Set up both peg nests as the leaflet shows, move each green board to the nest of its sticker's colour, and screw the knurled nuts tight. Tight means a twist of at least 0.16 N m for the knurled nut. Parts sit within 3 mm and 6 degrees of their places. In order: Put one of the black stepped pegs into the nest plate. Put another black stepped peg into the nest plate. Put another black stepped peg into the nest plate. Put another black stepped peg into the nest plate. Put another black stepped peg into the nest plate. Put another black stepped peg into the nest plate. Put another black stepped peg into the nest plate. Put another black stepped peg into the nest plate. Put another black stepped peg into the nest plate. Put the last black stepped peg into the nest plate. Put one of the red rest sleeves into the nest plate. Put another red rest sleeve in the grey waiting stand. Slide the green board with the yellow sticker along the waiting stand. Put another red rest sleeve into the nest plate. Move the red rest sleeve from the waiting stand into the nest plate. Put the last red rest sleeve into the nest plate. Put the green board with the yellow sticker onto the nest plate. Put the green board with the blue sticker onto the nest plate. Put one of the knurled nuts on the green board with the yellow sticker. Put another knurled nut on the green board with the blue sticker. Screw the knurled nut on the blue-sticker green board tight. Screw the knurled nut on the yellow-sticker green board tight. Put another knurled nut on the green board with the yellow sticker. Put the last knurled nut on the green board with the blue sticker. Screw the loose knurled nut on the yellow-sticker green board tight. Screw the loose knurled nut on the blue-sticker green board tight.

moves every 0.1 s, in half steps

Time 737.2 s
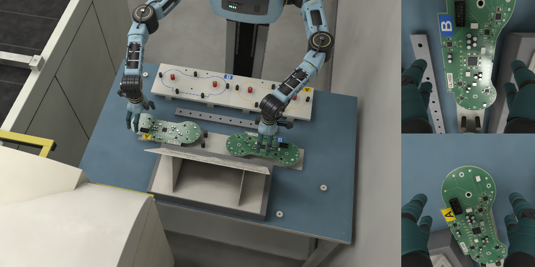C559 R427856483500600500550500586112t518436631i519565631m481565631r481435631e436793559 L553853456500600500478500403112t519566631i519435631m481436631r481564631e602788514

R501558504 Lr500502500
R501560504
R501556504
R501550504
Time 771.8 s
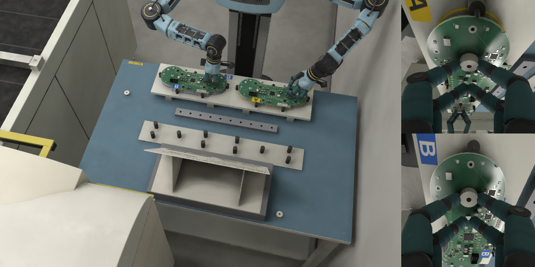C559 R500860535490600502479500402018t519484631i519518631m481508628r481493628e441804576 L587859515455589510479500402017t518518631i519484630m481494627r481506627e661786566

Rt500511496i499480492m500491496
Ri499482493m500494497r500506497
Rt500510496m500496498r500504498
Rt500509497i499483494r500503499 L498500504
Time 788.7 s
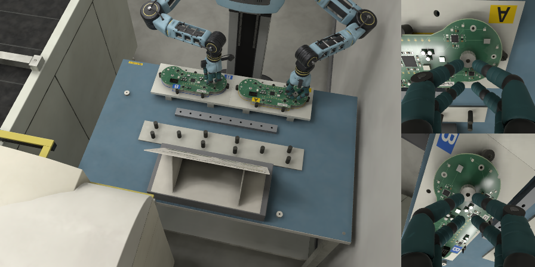C559 R500856533492600497530500405009t518487631i519513631m481512631r481488631e441804576 L590856510498600492598500478010t518513631i519487631m481488631r481513631e653805559

R513500484500334500500 L522498507498334501500
R518498488500334500500 L520500511499334498500
R519500492500334500500e498480497 L519500516500334500500e496506498
R521498495500334500500e496482498 L515500519500334500500
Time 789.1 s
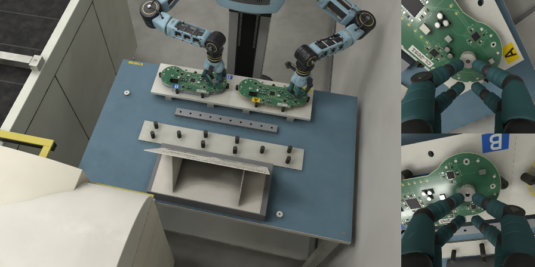C559 R503856530498600492597500474009t518488631i519513631m481512631r481488631e440801576 L594856511506600494571500571010t518513631i519487631m481488631r481513631e653807559

R521500502500334500500e498482497 L513498523500334500500
R522498507499334498500e499488498 L507498524500334500500
R521500512499334498500e499488498 L501498526502332499500
R519500516499334498500e499490498 L495500525502332499500
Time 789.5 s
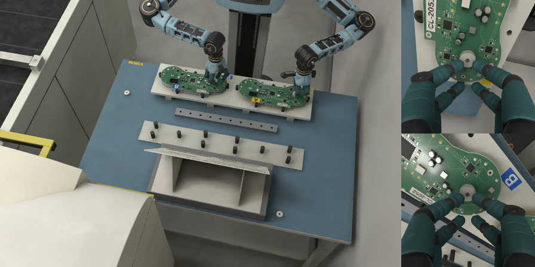C559 R507856531505600494581500559009t518488631i519513631m481512631r481488631e440799576 L595856515508600501488500599010t518513631i519487631m481488631r481513631e652808560

R514500520499334498500e501490497 L490500524500334500500
R509498523500334500500e501492497 L486500522499334498500
R505498525500336500500e501492497 L482498520499334498500
R501498526500336500500e502492496 L479498515500334500500
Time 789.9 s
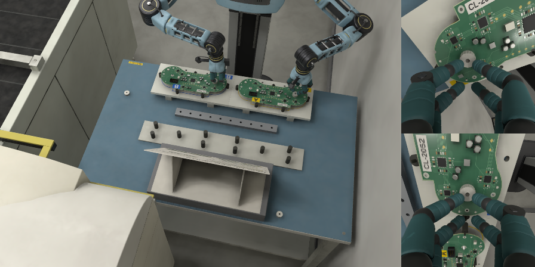C559 R509856534508600500505500600009t518488631i519513631m481512631r481488631e440797575 L593856518505600507415500553010t518513631i519487631m481488631r481513631e651811560

R497500524499342498500e502490496 L479500512502342499500
R495510518499384498500 L485510506500384500500
R496518512500440500500 L491518504500440500500
R500518500500520500500 L501518502500520500500
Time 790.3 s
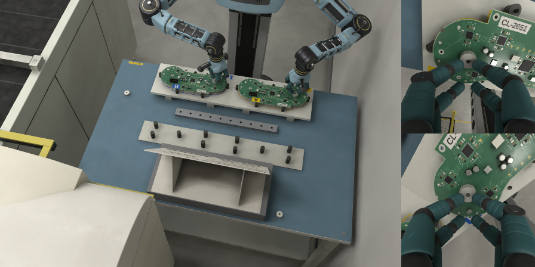C559 R508858536507600505449500586009t518488631i519513631m481512631r481488631e440797575 L591858519500600509400500498010t518513631i519487631m481488631r481513631e651813561

R503512491500588500500 L512512499500588500500
R503508483500634500500 L518506498500634500500i500501500
R500508478500656500500e499512503 L519506492500656500500
R494508477502666499500e499510503 L517506486502664499500
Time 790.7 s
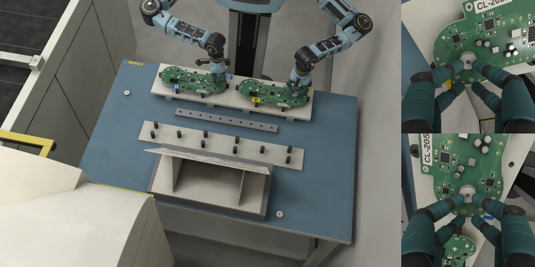C559 R509858533508600499512501599009t518488631i519513631m481512631r481488631e440798575 L594858518505600506419500559010t518513631i519487631m481488631r481513631e651812561

R488508479501668497500 L515506483502668499500
R483506482501670497500t501499501 L508506480502670499500
R478506486501668497500 L504506478502670499500
R477508491500668500500 L497506478501668497500
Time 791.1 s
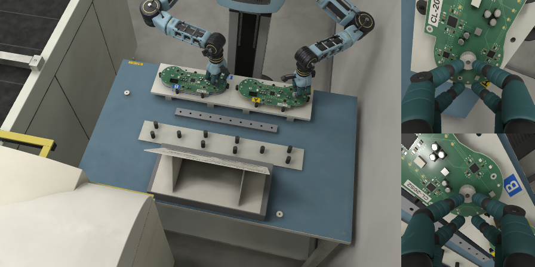C559 R507858530504600493585500552009t518488631i519513631m481512631r481488631e440800576 L596858514508600500496500600010t518513631i519487631m481488631r481513631e652809560

R473508497500668500500 L492506478501668497500i500501500
R474508501500670500500e502518503 L488504482499668498500t501500500
R473506507499670498500t502499501i500499500e502516503 L483506485500670500500
R476506511499670498500e502518503 L479506488500670500500
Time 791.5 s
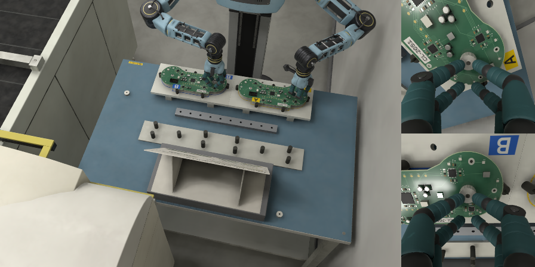C559 R503858530497600492594500466009t519488631i519513631m481512631r481488631e441802576 L594858511505600493575500566009t519513631i519488630m481488631r481513631e653807560

R478506518499668498500e503522505 L477504491499670498500
R483508521500668500500e503524505 L476504497499668498500i500500501
R488508525500668500500e506526505 L477504501499668498500t500499501
R494506526500670500500t500497501e508526504 L476504507500668500500i500499501
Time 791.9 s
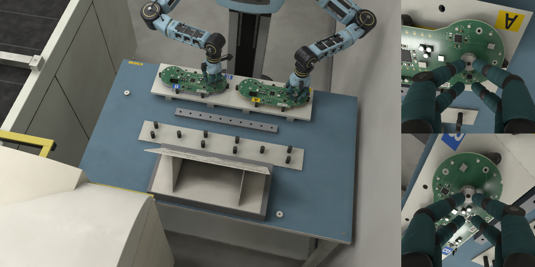C559 R500858532492600497532500405008t519489631i519513631m481512631r481488631e441805577 L590858510499600492598500482008t519513631i519489631m481488631r481513631e653806559

R498506528498670501500 L478506510498668501500i500498501
R504506527501668502500 L480506516498668501500i500498501
R507506524501668502500 L482506520498670501500t499499500
R510506522501668502500t500497501 L487506523498670501500i500498501
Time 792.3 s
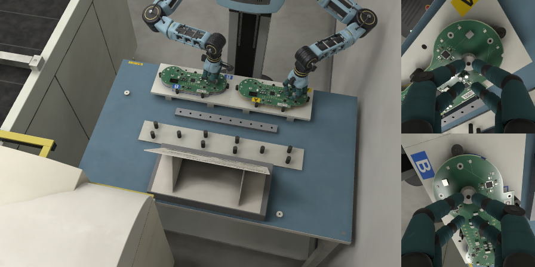C559 R501858536493600504446500416009t519487632i519512631m481512631r481488631e442810578 L588858512493600496547500412008t519513631i519489631m481488631r481513631e653805559

R514506520501668502500e506520505 L491506526501670502500i500497501
R519506516501668502500i500500501e504510502 L497506527501668502500
R520506511501660502500t500499500e502508503 L500506524501660502500
R516506509502620499500i500501501 L502506520501618502500
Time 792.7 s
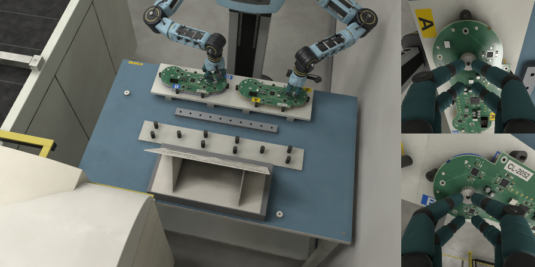C559 R504858538499600508401500487009t519486631i519511631m481512631r481488631e443812578 L587858516493600503463500407007t519512631i519488631m481488631r481513631e653804559

R509506506502572499500 L500506514501570502500i500497501
Rt499500500
Rt500501500 Lt499501500i500496501
Ri500502501
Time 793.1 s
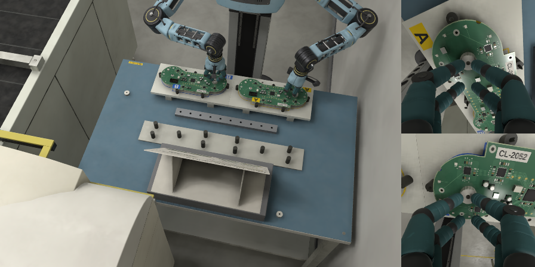C559 R505858538501600508400500508009t519486631i519512631m481512631r481488631e443813579 L588858516493600504445500417007t519511631i519488631m481488631r481513631e653803559

hold
Li500496502
R496504505503490501500i500502502 L497502502501490502500t500502501
R491494504503446501500 L495494496501448502500
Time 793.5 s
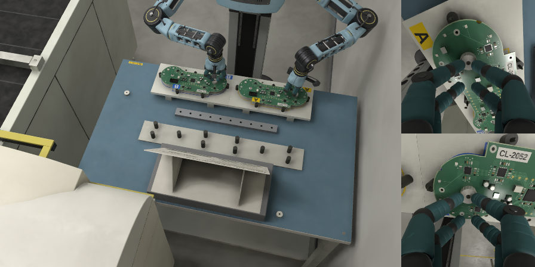C559 R505858538500600508400500505009t519487631i519512631m481512631r481488631e443813579 L587858516493600504447500415007t518512631i519488631m481488631r481513631e653803559

R484488501502398499500 L493486490501400502500i500495502
R479488498500362500500t499501499 L496486483500362500500
R477490491500344500500t500501500i500501500 L498490480500344500500i500500499
R479494488500338500500i500499499e492466491 L504494481500336500500t500499500i500502499
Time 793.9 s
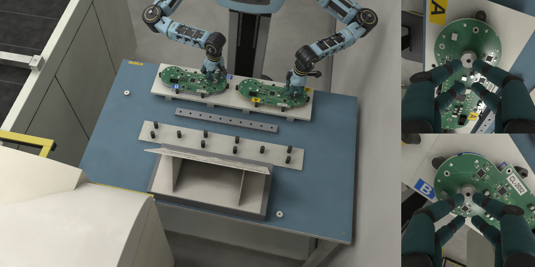C559 R502857537495600506421500439010t519488631i519514632m481512631r481488631e442810578 L587857514492600499514500401012t518513631i519485632m481488631r481513631e654804559

R484496484500334500500e492466491 L508498480500334500500i500503499
R489498481500334500500e494470492 L513498484500334500500
R494500480500334500500e495474493 L517498486500334500500
R500500478500334500500e495474493 L519500492500334500500
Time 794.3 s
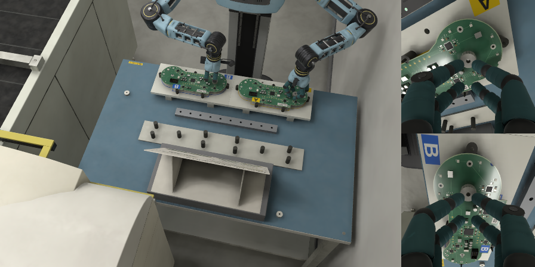C559 R500857534492600500498500400008t519488631i519512631m481512631r481488631e441805577 L589857510496600493586500449009t518512631i519487631m481488631r481513631e653805559

R504498481500334500500e495474493 L521500495500334500500e499500498
R509498482500334500500 L522498500497334499500e499502498
R513498484500334500500 L523498506499334498500
R518500488500334500500 L521498512499334498500
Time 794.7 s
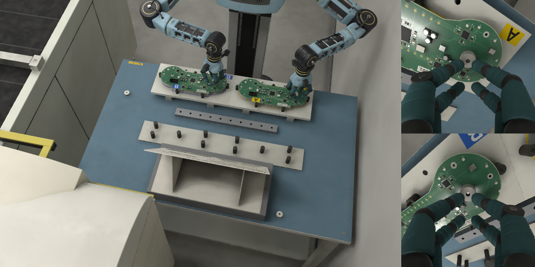C559 R502856531495600494577500436008t519488631i519512631m481512631r481488631e440801576 L593857510503600492593500536009t518512631i519487631m481488631r481513631e653805559

R519500492500334500500 L519500516500334500500
R522500497500334500500 L514500520500334500500
R523498501499334498500e498482497 L510500522500334500500
R522500507499334498500 L505498525500334500500
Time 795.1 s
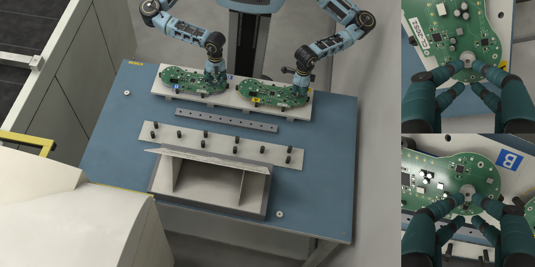C559 R505857530502600492598500520008t519488631i519512631m481512631r481488631e440799576 L595857513508600498531500595009t518512631i519487631m481488631r481513631e653807559

R521500512499334498500 L501500526500334500500
R517498518499334498500 L495498525499334498500
R515500521500334500500 L490500524499334498500e493514500
R509498523500334500500 L486498522502334499500
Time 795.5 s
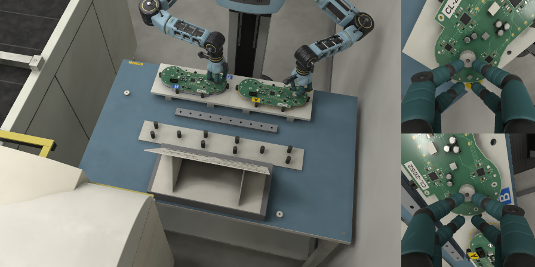C559 R508857532507600496555499583008t519488631i519512631m481512631r481488631e440798576 L595857516508600504455500589009t518512631i519487631m481488631r481513631e652810560

R504498524499332498500 L482500520500334500500
R498498526499332498500 L480500514500334500500
R495502525499344498500e501490497 L480502509500346500500
R495512518500388500500 L485510506500388500500
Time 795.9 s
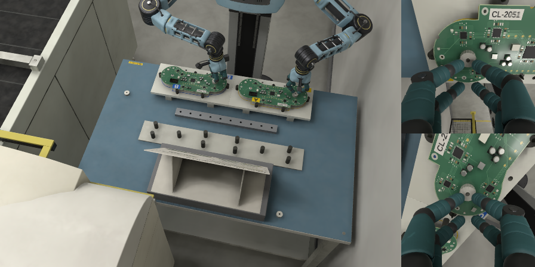C559 R508857535508600503470500595008t519488631i519512631m481512631r481488631e440796575 L592857518502600508402500521009t518512631i519487631m481488631r481513631e651812560

R497520509500448500500 L491518504500448500500
R501516497500528500500 L503516501500528500500
R502510489500594500500 L512510499500594500500
R503508483500638500500t500499500 L519508496500638500500
